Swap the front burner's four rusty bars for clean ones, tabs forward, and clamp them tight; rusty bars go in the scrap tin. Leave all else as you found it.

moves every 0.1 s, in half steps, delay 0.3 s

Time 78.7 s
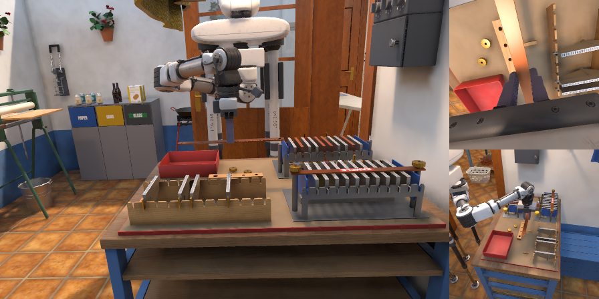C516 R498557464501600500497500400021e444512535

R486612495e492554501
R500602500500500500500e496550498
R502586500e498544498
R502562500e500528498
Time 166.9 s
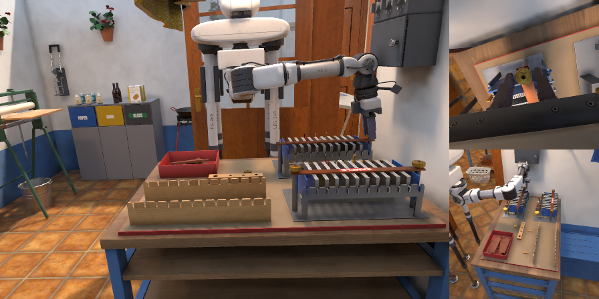C516 R616565487517599500500499400035e516515496

R500500500480372501500
R500500500478374501500e502510498
R500500500478374501500
R500498500478374501500e498504500
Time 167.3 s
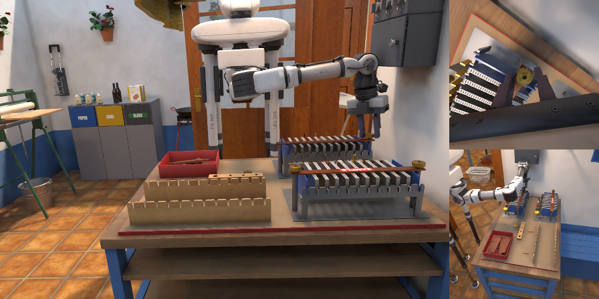C516 R616565487516599500577487437035e517518496

R500500500478372501500
R500500500478372503500e500504500
R500500500480374503500
R500500500484400501465
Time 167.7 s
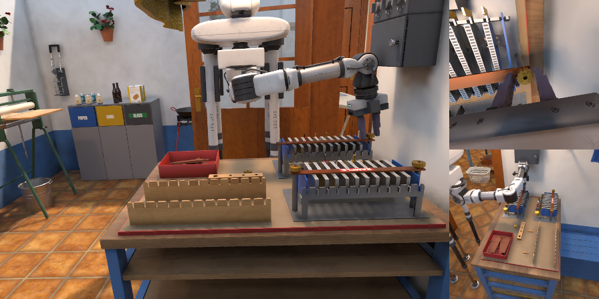C516 R616565487517599499596484521035e517521495

R500502500492446499500
hold
R500500500
hold
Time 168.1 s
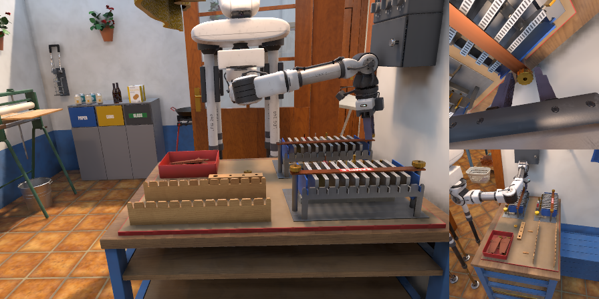C516 R616565487517599499549492587035e517523495

hold
hold
hold
R500500498508548501500e496490502
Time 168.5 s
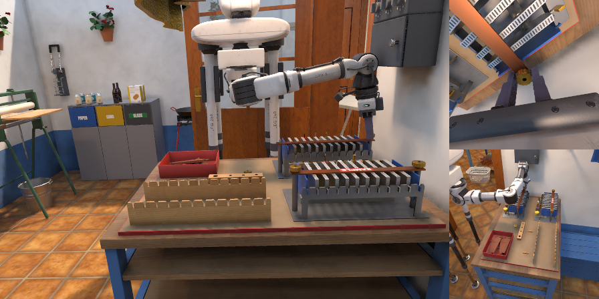C516 R616565487517599499543493590025e517523495

R500500498516598499500
R500500498522626497500e496486502
R500500498524628496500
R498500498524628496500e496494500
R498500498522628495500
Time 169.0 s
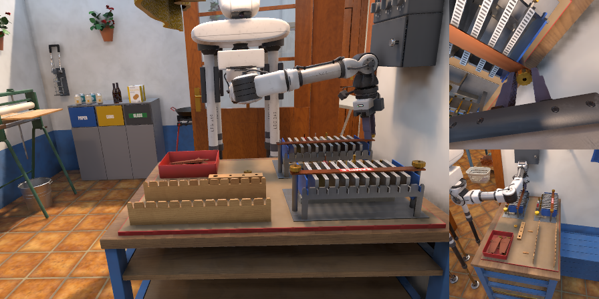C516 R616565487516599498575490565026e518521495

R498500498522630495500e492488501
R498500498522630497500
R498500498522628497500e496486502
R498500498520628497500
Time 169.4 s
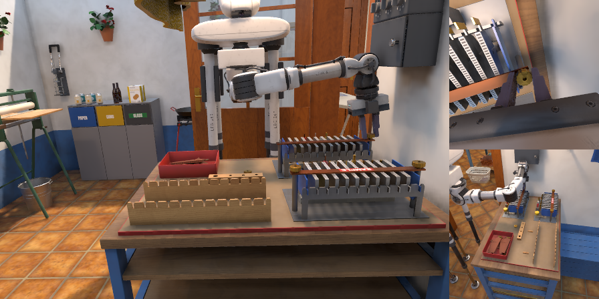C516 R616565487516599499597484482026e518520495

R496500498520628499500e498486502
R496500498522628499500e496480504
R496500500522628499500
R498500500522630499500
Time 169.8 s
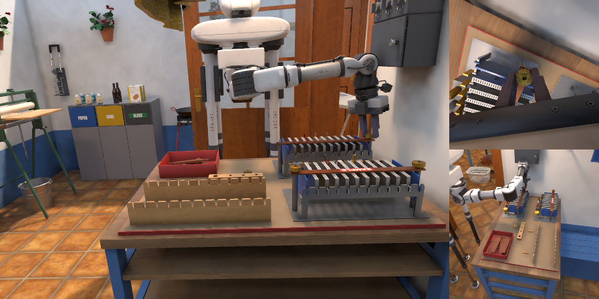C516 R616565487517599499547491412026e517517496

R498500500522628499500e498482504
R498500500524628498500
R498500500526628496500e496482504
R498498500526630496500
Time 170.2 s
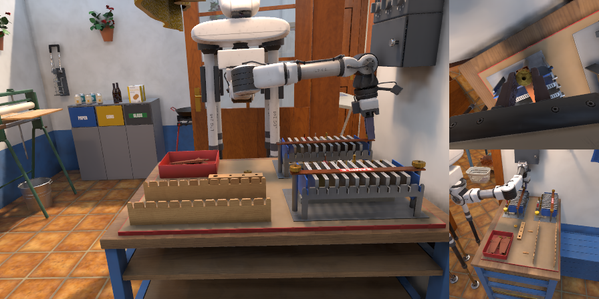C516 R616566487516599498462504408025e517514496

R498498500524630496500e498482504
R498498500522628495500e494478506
R498498500522628495500
R498498500522628495500e498478506
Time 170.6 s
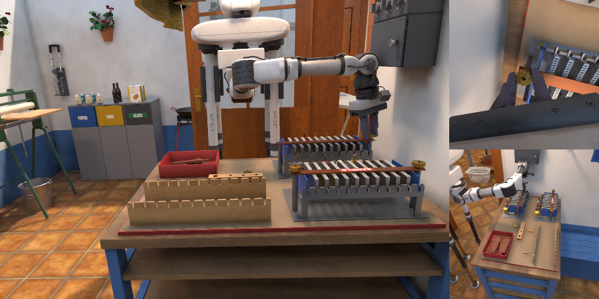C516 R616566487516599498405514472026e517510497

R498498500522628497500
R498498500520620497510e498474508
R498498500512580499509
R498498500504536498500
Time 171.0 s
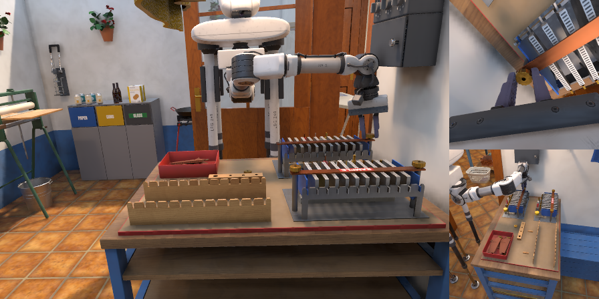C516 R616566487516599499419514557026e517506498

hold
hold
hold
R502500500500492500500
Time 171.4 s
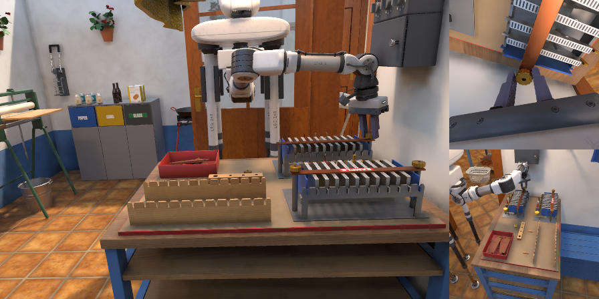C516 R616566487517599499454509588034e517503499

R502500500492450501500e500508498
R500502500484406501500
R500502502480380503500e501526492
R498502500480374503500e501526492
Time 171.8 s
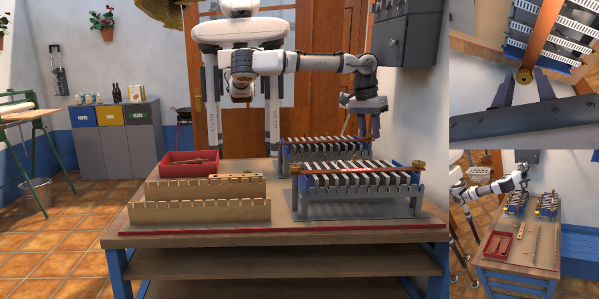C516 R616565487517599499450509586035e516503499

R500498500480372503500
R500500500480374501500e500524494
R500500500478374501500
R500500500478374501500e500516496
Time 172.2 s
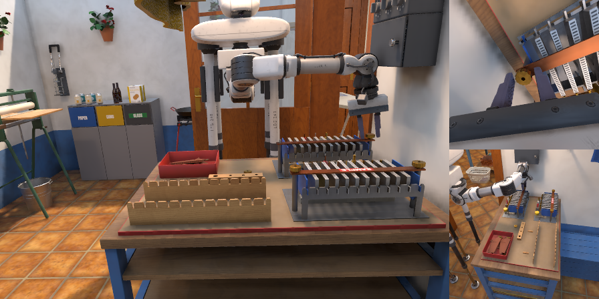C516 R616566487516599499403516520035e516507498

R500500500478372503500
R500500500478372503500e504516496
R500502500480374503500
R500500500480374501500e500512498
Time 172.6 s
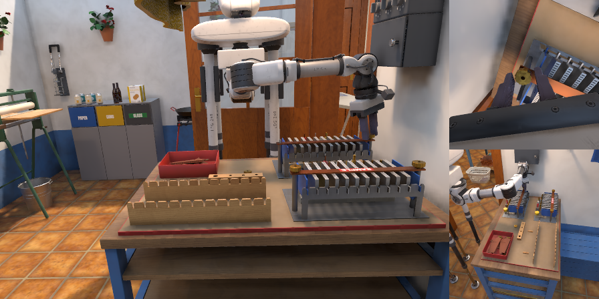C516 R616565487517599499423513437035e516512497

R500500500480374501500
R500500500478374501500e502512498
R500500500478374503500
R500500500478372503500e504510498
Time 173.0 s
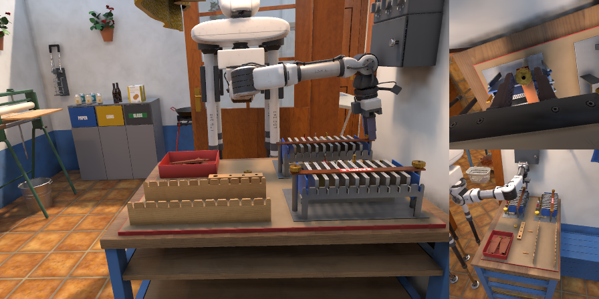C516 R616566487517599499500499400035e517516496

R500500500480372503500
R500500500480374501500e502510498
R500500500480374501500
R500500498478374501500e498504500
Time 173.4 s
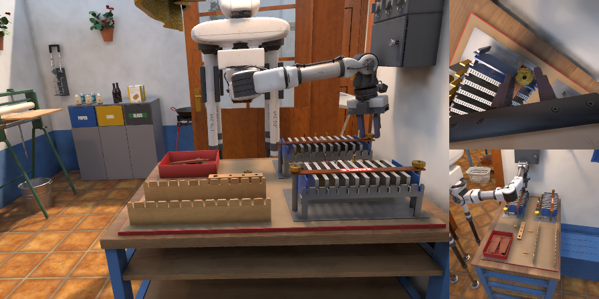C516 R616565487516599499577487437035e517518495

R500500500478372501500
R500500500478374501500e498506500
R500500500480374501500
R500500500480382503465e500504500
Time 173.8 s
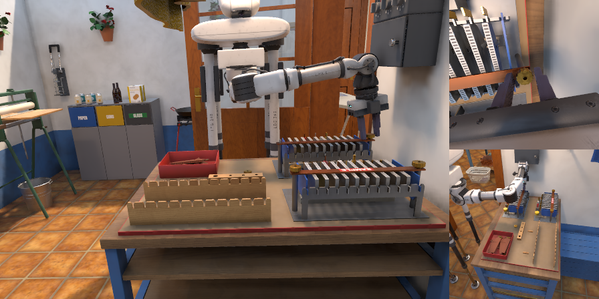C516 R616566487517599499596484521035e517521495

R500500500486422501500
R500500500494466500500
hold
hold
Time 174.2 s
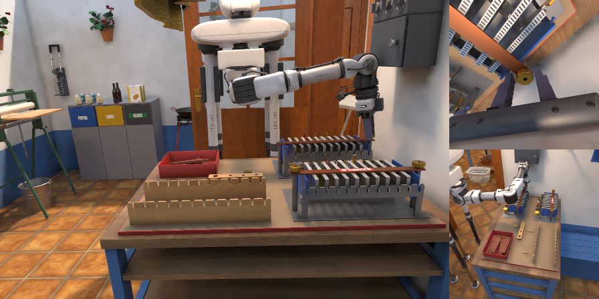C516 R616566487516599499549493587035e517522495

hold
hold
hold
R500500500508550501500
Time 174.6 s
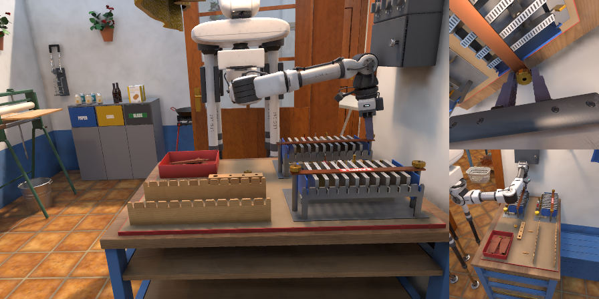C516 R616566487517599499543494590025e517522495

R500500500516598499500e500494500
R500500500522626497500
R500500500524626494500e496496500
R500500498524628494500e492492501
R498500498524628496500
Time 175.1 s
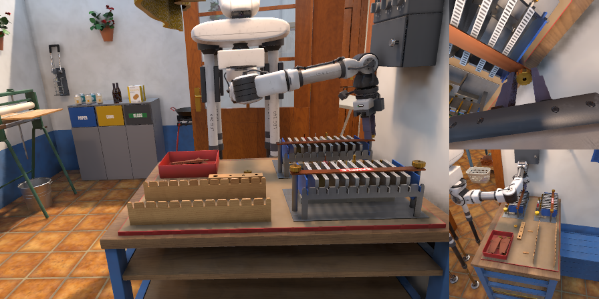C516 R616566487515599497576490565026e518521495

R498500498522628495500e492490501
R498500498522628497500
R498500498520628497500e494488502
R498500498520628497500
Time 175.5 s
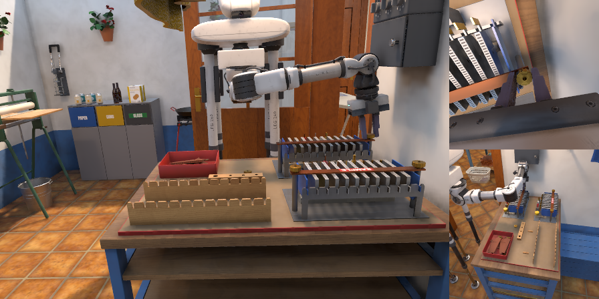C516 R616566487516599499597484481026e518520495

R498500498520628497500e496486502
R498500500522628497500
R498500500522626499500e496480504
R498500500522626499500
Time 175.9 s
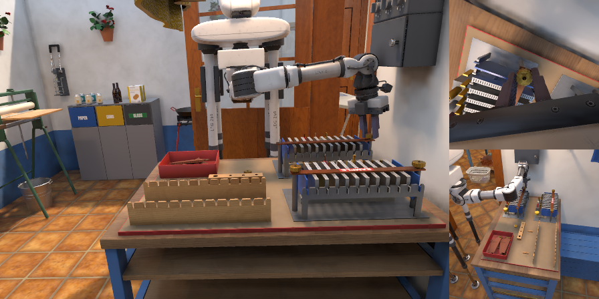C516 R616566487517599499546491412026e517518496

R498500500522628499500e500480504
R498500500524628498500
R498500500526628496500e496482504
R498500500526628496500
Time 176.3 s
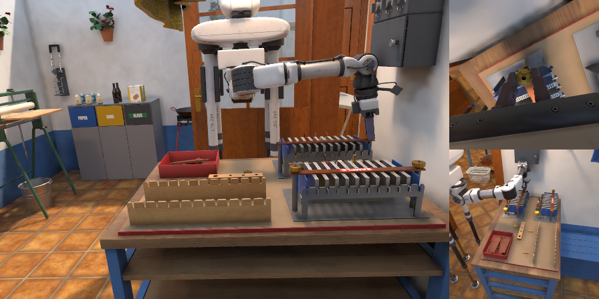C516 R616566487516599498462504408025e517514496

R498498500524628496500e498482504
R498498500522628495500
R498498500522628495500e494478506
R498498500522628495500
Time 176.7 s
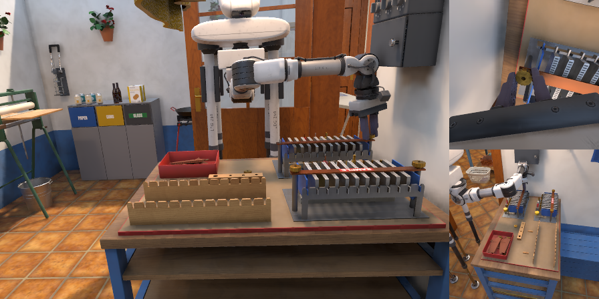C516 R616566487515599499405514472026e517510497

R498498500520626497500e498472508
R498500500520618497510
R498498500512578499509
R498498500506534498500
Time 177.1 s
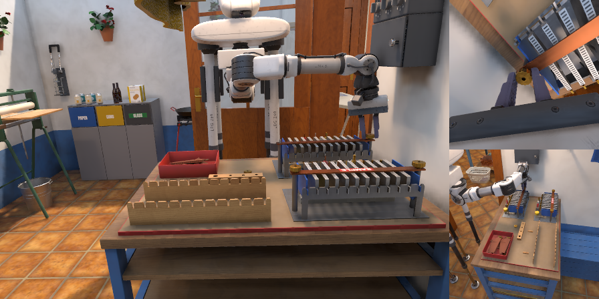C516 R616566487516599499419514558026e517507498

hold
R500502500498492500500
R502502500492452501500e504506498
R502500500484406501500
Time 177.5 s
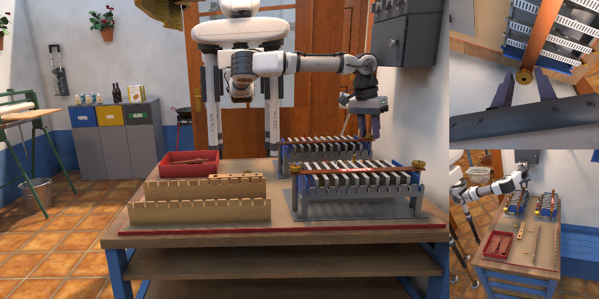C516 R616566487517599499454509588036e516504499

R500500500480380501500e500520494
R500500500480374501500
R498500500478372503500e500522494
R500500500478372503500e502522494
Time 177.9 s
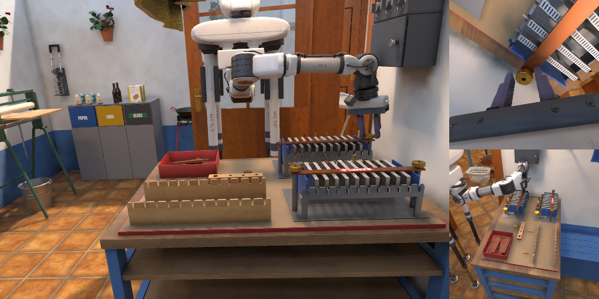C516 R616566487517599499422514561035e516506498

R500500500478374503500e500516496
R502500500480374501500
R500500500480374501500e500518496
R500502500480374503500
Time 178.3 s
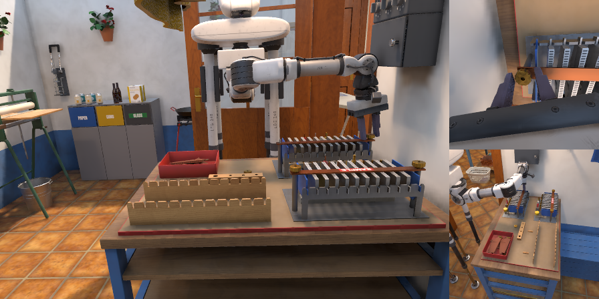C516 R616566487516599499404516476035e516510497

R500500500478372503500e502512498
R500500500478372501500
R500500500478374501500e500512498
R500500500480374501500
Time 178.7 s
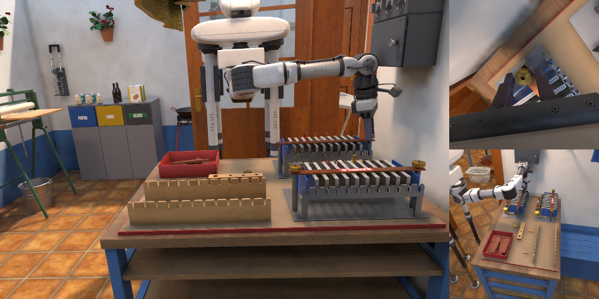C516 R616566487516599499457507410035e516514496

R500500500478374503500e504510498
R500500500478374503500
R500500500478372503500e504510498
R500500500480372501500e502512498
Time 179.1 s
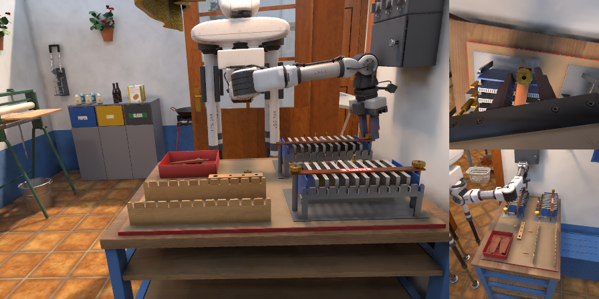C516 R616566487517599500543492410035e517517496

R500500500480374501500
R500500500478374501500e498506500
R500500500478374501500
R498500500478374503500e498504500
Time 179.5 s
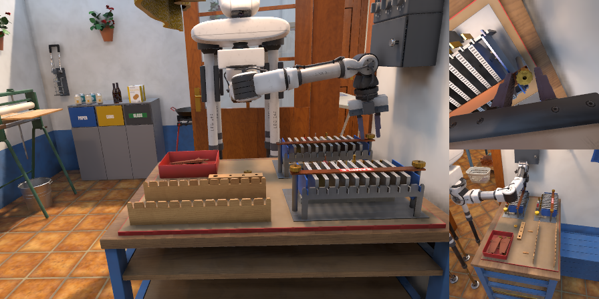C516 R616566487517599500596484477035e517520495

R500500500480374503500
R500500500480380503465e500506500
R500502500488422501500
R500500500494468500500
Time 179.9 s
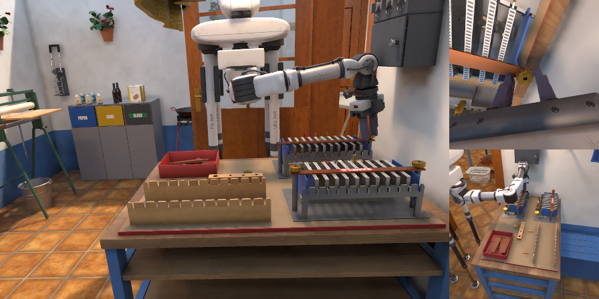C516 R616566487517599499578488561035e517522495

hold
hold
hold
hold
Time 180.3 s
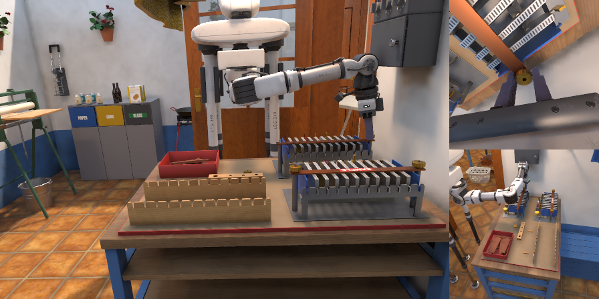C516 R616566487516599499543494590027e518523495

hold
R500500498508548499500
R500500498518596497500e498494500
R500500500522624497500
R500498500522628495500e498492500
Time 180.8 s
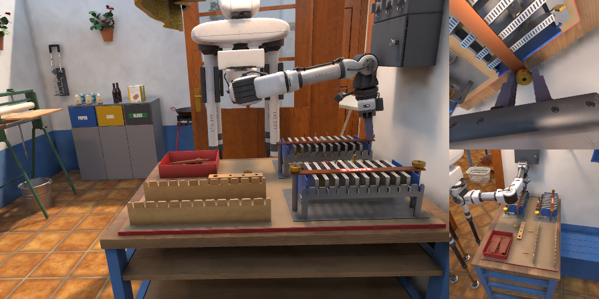C516 R616566487516599499545494589026e518523495

R500500500522630495500e492492501
R498500500522628495500
R498500498522626495500e492492501
R498500498522626495500
